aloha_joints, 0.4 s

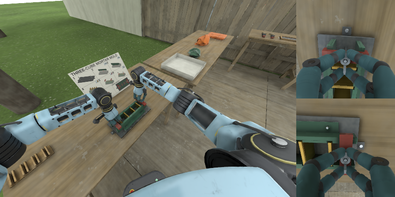R joints 61 13 -52 54 50 -94 88, 595 -149 95, 0 0 -100, 52 -85 0, 0, tips 19 -6 130, 19 8 131, -19 6 131, -19 -8 130. L joints 77 23 -93 86 79 -81 -83, 480 56 94, -1 0 -100, 84 54 -1, 0, tips 19 8 129, 19 -7 130, -19 -9 130, -19 5 130. Torso joints 782. Base. Camera 127 -29 640, 62 -24 -75, -36 -93 0
[1.342, 0.398, -1.629, 1.505, 1.374, -1.411, -1.445, 0.00, 0.019, 0.008, 0.129, 0.019, -0.007, 0.130, -0.019, -0.009, 0.130, -0.019, 0.005, 0.130, 1.057, 0.235, -0.912, 0.940, 0.865, -1.641, 1.528, 0.00, 0.019, -0.006, 0.130, 0.019, 0.008, 0.131, -0.019, 0.006, 0.131, -0.019, -0.008, 0.130, 0.782, 0.000, 0.000, 0.000]

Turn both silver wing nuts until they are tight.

[1.375, 0.398, -1.672, 1.513, 1.396, -1.390, -2.483, 0.00, 0.019, -0.009, 0.120, 0.019, 0.022, 0.111, -0.019, 0.018, 0.113, -0.019, -0.024, 0.110, 1.002, 0.184, -0.767, 0.939, 0.719, -1.690, 2.543, 0.00, 0.019, 0.013, 0.119, 0.019, -0.024, 0.111, -0.019, -0.027, 0.108, -0.019, 0.021, 0.112, 0.782, 0.000, 0.000, 0.000]
